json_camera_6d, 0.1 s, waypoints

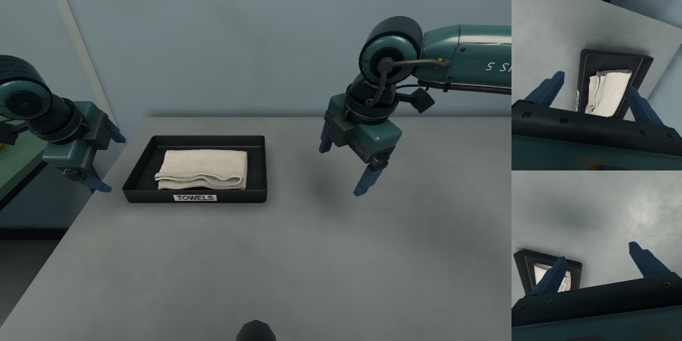R 158 -8 458, -1 64 77, 39 71 -59, 100. L -290 -17 505, 5 41 91, 4 -91 41, 100. Base. Head 0 40. Camera 1254, 0 -77 -64
{"right": {"position": [0.158, -0.008, 0.458], "rotation": [0.921, -0.290, 0.260, 0.389, 0.708, -0.589], "gripper": 0.100}, "left": {"position": [-0.290, -0.017, 0.505], "rotation": [-0.998, -0.017, 0.064, 0.042, -0.911, 0.409], "gripper": 0.100}, "base": [0.000, 0.000, 0.000], "head": [0.001, 0.699]}

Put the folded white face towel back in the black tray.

{"right": {"position": [0.209, -0.004, 0.450], "rotation": [0.901, -0.320, 0.294, 0.434, 0.669, -0.603], "gripper": 0.100}, "left": {"position": [-0.295, -0.018, 0.502], "rotation": [-0.997, -0.013, 0.070, 0.041, -0.909, 0.415], "gripper": 0.100}, "base": [0.000, -0.001, 0.000], "head": [0.000, 0.707]}
